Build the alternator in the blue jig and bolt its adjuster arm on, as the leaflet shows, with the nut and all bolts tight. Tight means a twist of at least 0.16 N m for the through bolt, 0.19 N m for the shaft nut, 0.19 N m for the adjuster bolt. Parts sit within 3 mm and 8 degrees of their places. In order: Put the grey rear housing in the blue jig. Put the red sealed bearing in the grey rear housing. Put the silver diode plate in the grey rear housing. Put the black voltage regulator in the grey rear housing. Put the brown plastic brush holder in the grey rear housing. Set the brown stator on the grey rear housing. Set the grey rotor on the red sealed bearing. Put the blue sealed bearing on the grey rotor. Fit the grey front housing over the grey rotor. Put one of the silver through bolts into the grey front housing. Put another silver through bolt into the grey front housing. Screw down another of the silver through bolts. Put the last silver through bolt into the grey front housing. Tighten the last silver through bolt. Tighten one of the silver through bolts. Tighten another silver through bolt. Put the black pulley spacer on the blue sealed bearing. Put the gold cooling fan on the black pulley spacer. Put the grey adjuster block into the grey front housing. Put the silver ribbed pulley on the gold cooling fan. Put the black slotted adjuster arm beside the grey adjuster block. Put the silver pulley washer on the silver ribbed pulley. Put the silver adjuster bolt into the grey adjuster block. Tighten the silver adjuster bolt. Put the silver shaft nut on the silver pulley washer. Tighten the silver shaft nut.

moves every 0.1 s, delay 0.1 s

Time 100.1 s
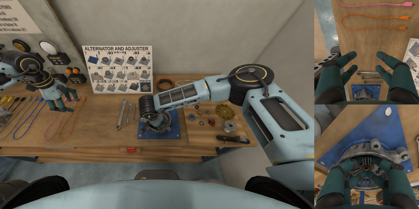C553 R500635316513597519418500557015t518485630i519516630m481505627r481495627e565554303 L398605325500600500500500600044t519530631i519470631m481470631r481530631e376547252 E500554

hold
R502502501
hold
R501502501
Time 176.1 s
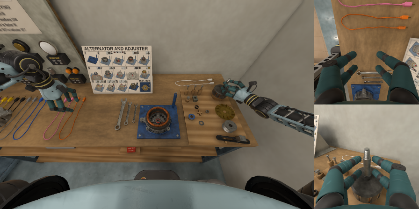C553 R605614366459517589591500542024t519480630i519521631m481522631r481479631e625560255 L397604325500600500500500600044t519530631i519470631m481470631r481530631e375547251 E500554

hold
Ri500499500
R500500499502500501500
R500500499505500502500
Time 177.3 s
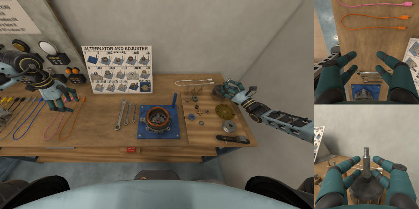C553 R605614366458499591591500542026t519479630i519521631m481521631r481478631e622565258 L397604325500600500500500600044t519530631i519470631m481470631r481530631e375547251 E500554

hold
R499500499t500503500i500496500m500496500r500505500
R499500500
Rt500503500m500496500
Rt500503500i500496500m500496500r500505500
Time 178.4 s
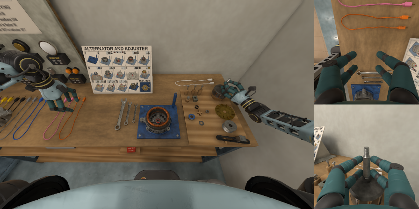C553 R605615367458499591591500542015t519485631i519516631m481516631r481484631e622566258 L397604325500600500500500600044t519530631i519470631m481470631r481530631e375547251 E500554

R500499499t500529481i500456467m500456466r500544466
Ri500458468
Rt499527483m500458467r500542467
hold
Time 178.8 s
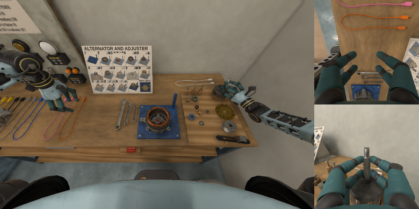C554 R605614367458499591591500542010t518488629i519513630m481513630r481487630e622566258 L397604325500600500500500600044t519530631i519470631m481470631r481530631e375547251 E500554

hold
R500498498
R500496498
R500492498
R500488498
R500485498
R500481498
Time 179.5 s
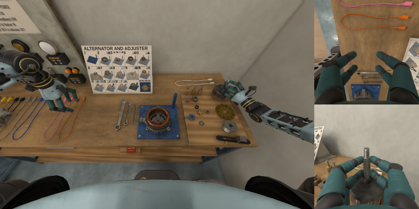C554 R604614366458500591591500542010t518487629i519513630m481513630r481488630e623565256 L397604324500600500500500600044t519530631i519470631m481470631r481530631e374547250 E500554

R499481498
R498484498
hold
R499489498
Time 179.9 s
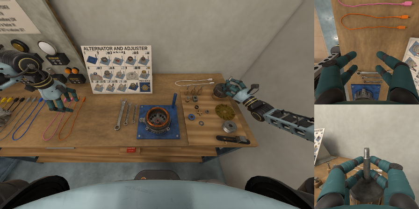C554 R604611366458500591591500542010t518488629i519513630m481513630r481487630e623563255 L397604324500600500500500600044t519530631i519470631m481470631r481530631e374547250 E500554

hold
hold
hold
hold
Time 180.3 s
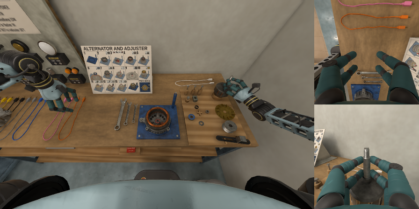C554 R605609366458499591591500542010t518487629i519513630m481513630r481488630e623562254 L397604324500600500500500600044t519530631i519470631m481470631r481530631e374547250 E500554

hold
hold
R496494498
R496493497
hold
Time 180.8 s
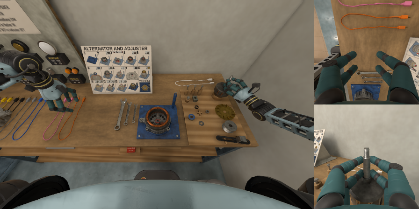C554 R604609366458499591591500542010t518487629i519513630m481513630r481488630e623562254 L397604324500600500500500600044t519530631i519470631m481470631r481530631e374547250 E500554

hold
R497494498501499500500
hold
R498495498
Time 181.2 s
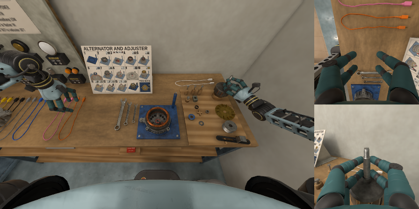C554 R604609366458499591591500542010t518487629i519513630m481513630r481488630e624562254 L397604324500600500500500600044t519530631i519470631m481470631r481530631e374547250 E500554

hold
R498492497
R498489498
R498484498
R498480498
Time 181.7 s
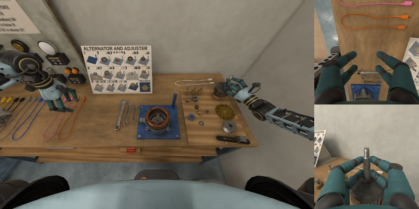C554 R604608366458499591591500542010t518487629i519513630m481513630r481488630e624562254 L397604324500600500500500600044t519530631i519470631m481470631r481530631e374547250 E500554

R498471497
R498462497
R495454495501498500500
R490453491501496500500
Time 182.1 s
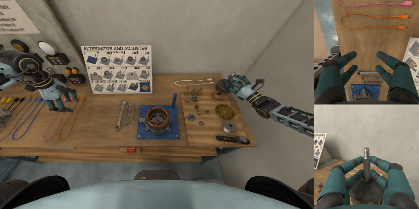C554 R604601365458499591591500542010t518487629i519513630m481513630r481488630e625559251 L397604324500600500500500600044t519530631i519470631m481470631r481530631e374547250 E500554

R481462484501492500500
R472474477500487500500
R463485470500483500500
R458490466501480500500
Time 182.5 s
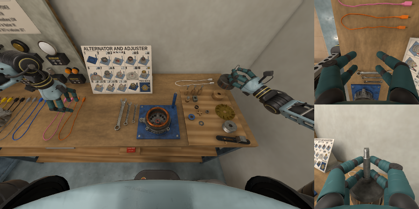C554 R599590362451499587587500549010t518487629i519513630m481513630r481488630e627555245 L397604324500600500500500600044t519530631i519470631m481470631r481530631e374547250 E500554

R454494463501478500500
R454496462501477500500
R453497462500477500500
R453497462500477500500
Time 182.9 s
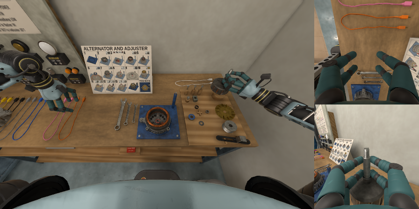C554 R585588351433499574574500567010t518487629i519513630m481513630r481488630e627553241 L397604324500600500500500600044t519530631i519470631m481470631r481530631e374547250 E500554

R453496462500477500500
R453496462500477500500
R453496462500477500500
R452497463500477501500
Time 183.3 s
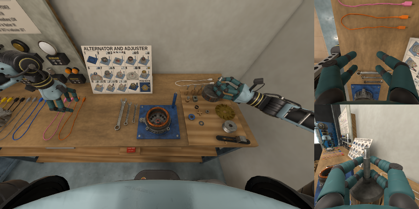C554 R570588339417499555555500583010t518487629i519513630m481513630r481488630e628553241 L397604324500600500500500600044t519530631i519470631m481470631r481530631e374547250 E500554

R452497463500478501500
R450497463500478500500
R444497465500479500500
R438496469500481500500e495506525
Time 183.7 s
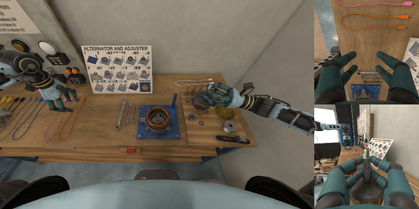C554 R555589327406499533533500594010t518487629i519513630m481513630r481488630e627554243 L397604324500600500500500600044t519530631i519470631m481470631r481530631e374547250 E500554

R434496477500486501500e493507530
R433496484500490500500
R435497491500495500500
R438497495
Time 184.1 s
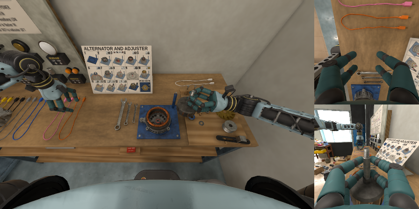C554 R534588320401499516516500599010t518487629i519513630m481513630r481488630e626557252 L397604324500600500500500600044t519530631i519470631m481470631r481530631e375547251 E500554

R440497497
R443498497
R451502497
R461508497
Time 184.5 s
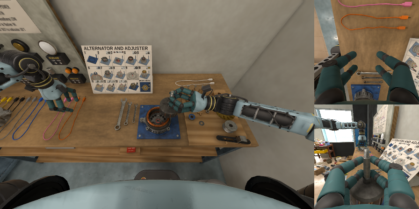C554 R514588319401499514514500599010t518487629i519513630m481513630r481488630e621561263 L397604324500600500500500600044t519530631i519470631m481470631r481530631e375547250 E500554

R474518497
R486524498
R494523498
R498517498
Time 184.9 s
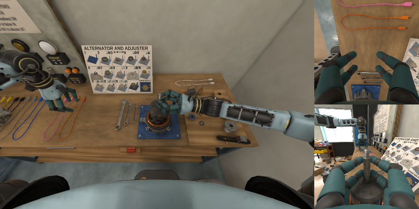C554 R504594319401499514514500599010t518487629i519513630m481513630r481488630e617566269 L398604324500600500500500600044t519530631i519470631m481470631r481530631e375547250 E500554

R500509497
hold
R500498497
hold
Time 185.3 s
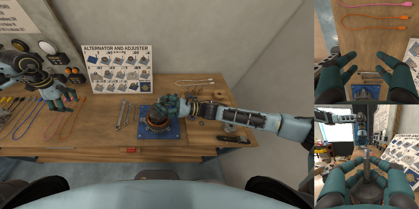C554 R504599319401499514514500599010t518487629i519513630m481513630r481488630e615569270 L397604324500600500500500600044t519530631i519470631m481470631r481530631e375547250 E500554

hold
R500497498
R501498498
R501499498
R501500498
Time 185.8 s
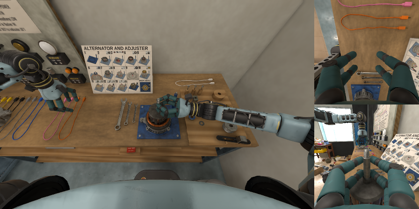C554 R503600319401499514514500599010t518487629i519513630m481513630r481488630e615569270 L397604324500600500500500600044t519530631i519470631m481470631r481530631e375547250 E500554

R500500497
R500500498
R500501498
R501502498
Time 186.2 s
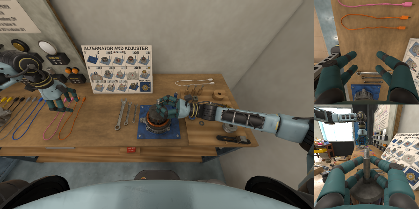C554 R503601319401499514514500599010t518487629i519513630m481513630r481488630e615570270 L397604324500600500500500600044t519530631i519470631m481470631r481530631e375547250 E500554

R501503498
R501504498
R500506498
R500508498
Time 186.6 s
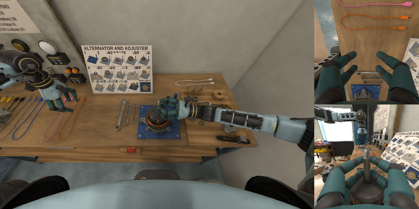C554 R503603319401499514514500599010t518487629i519513630m481513630r481488630e615571270 L397604324500600500500500600044t519530631i519470631m481470631r481530631e375547250 E500554

R500510498
R501511498
R501509498
R501506498
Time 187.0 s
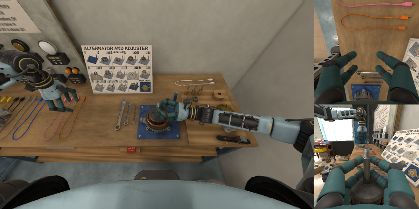C554 R503608319401499514514500599010t518487629i519513630m481513630r481488630e613573270 L397604324500600500500500600044t519530631i519470631m481470631r481530631e375547250 E500554

R500504498
R500503498
R500503498
R501504498
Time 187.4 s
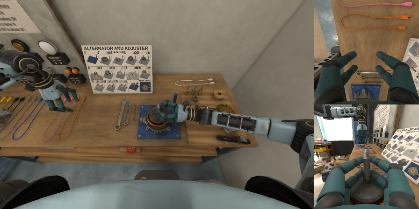C554 R503610319401499514514500599010t518487629i519513630m481513630r481488630e613575271 L397604324500600500500500600044t519530631i519470631m481470631r481530631e375547250 E500554

R501504498
R501504498
R500502498
hold
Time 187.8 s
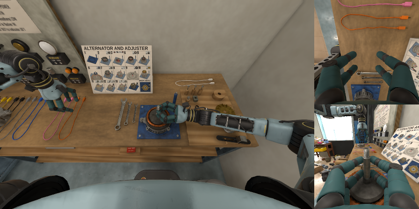C554 R503613319401499514514500599010t518487629i519513630m481513630r481488630e612576271 L397604324500600500500500600044t519530631i519470631m481470631r481530631e375547250 E500554

hold
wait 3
R502497499
R503498499
hold
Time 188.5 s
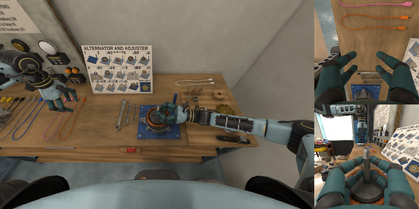C554 R503614319401499514514500599010t518487629i519513630m481513630r481488630e612576271 L397604324500600500500500600044t519530631i519470631m481470631r481530631e375547250 E500554

R502497498
hold
hold
R501501498t501519490i500468481m500467480r500532480
Rt500506498i500490496m500489496r500510496
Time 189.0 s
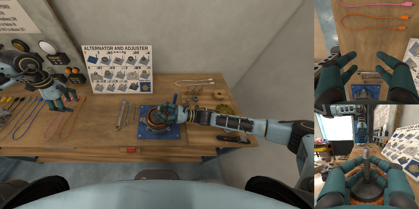C554 R504614319401499514514500599010t518487629i519513630m481513630r481488630e612576271 L397604324500600500500500600044t519530631i519470631m481470631r481530631e375547250 E500554

R501501498t500499500i500501500m500501500r500499500
R502501498t499497500i500503500m500503500r500497500
R506501498t500495500i500505500m500506500r500494500
R511500498t500486501i500513500m500513500r500485500
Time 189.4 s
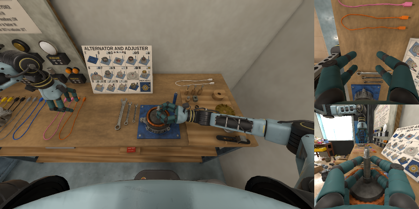C553 R504614319401499514514500599016t518485630i519517631m481517631r481485631e611577271 L397604325500600500500500600044t519530631i519470631m481470631r481530631e375547251 E500554

R520499496t501488501i500514500m500514499r500487500
R528496496i500509500m500508500
R530488495i500503500
R530478495r500499500
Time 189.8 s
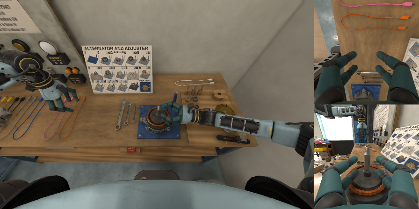C553 R512613318401499514514500599040t519472630i519529631m481529631r481472631e616573268 L397604325500600500500500600044t519530631i519470631m481470631r481530631e375547251 E500554

R528466495
R526457495
R521460496
R516469497t500500501
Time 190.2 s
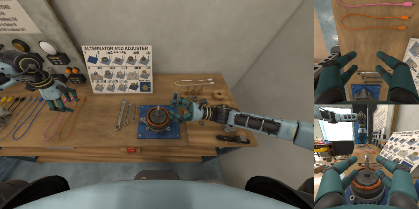C553 R520603317401500515515500599040t519472630i519528631m481528631r481472631e620567262 L397604325500600500500500600044t519530631i519470631m481470631r481530631e375547251 E500554

R509482498
hold
hold
hold
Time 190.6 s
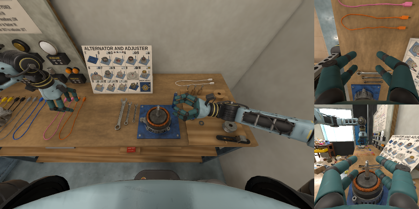C553 R522597317401499514514500599040t519472631i519528631m481528631r481472631e623562259 L397604325500600500500500600044t519530631i519470631m481470631r481530631e375547251 E500554

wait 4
R501500500
hold
hold
R500500499
hold
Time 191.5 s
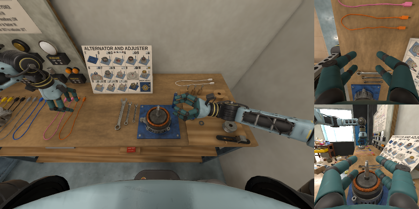C553 R523597317401499514514500599040t519472631i519528631m481528631r481472631e623562259 L397604325500600500500500600044t519530631i519470631m481470631r481530631e375547251 E500554

hold
R499500497504498499500
R497500494509496498500
R494501489519492495500
R492502485528488493500
R491505481538483491500
